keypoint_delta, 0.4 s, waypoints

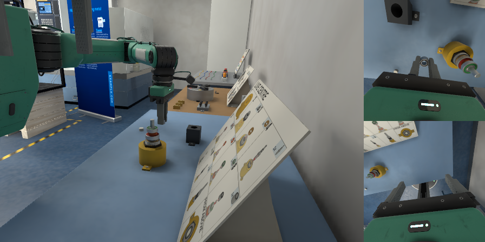R -153 4 279, 0 100 -1, -26 -1 -97, 110. L -58 245 745, 0 100 1, -26 1 -97, 23. Base. Camera 345, 1 32 95, 100 -4 0

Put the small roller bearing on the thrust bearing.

R501500499 L487445424505500523494500480 B500500500
